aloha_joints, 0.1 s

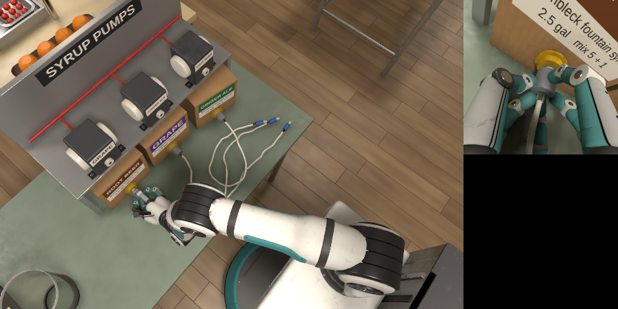R joints -23 90 85 25 -57 106, 675 168 42, 88 -1 -47, -15 -95 -27, 22, tips 0 -22 146, 28 -9 147, 10 18 146, -10 11 143, -14 -3 143. Torso joints 954. Base. Camera 245 256 1321, 21 -31 -93, -77 -64 4
[-0.404, 1.573, 1.482, 0.432, -1.002, 1.845, 0.14, 0.000, -0.022, 0.146, 0.028, -0.009, 0.147, 0.010, 0.018, 0.146, -0.010, 0.011, 0.143, -0.014, -0.003, 0.143, 0.954, 0.000, 0.000, 0.000]

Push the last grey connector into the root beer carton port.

[-0.403, 1.573, 1.477, 0.433, -0.999, 1.844, 0.04, -0.001, -0.014, 0.142, 0.021, -0.005, 0.145, 0.007, 0.005, 0.140, -0.009, 0.008, 0.141, -0.010, -0.003, 0.141, 0.954, 0.000, 0.000, 0.000]
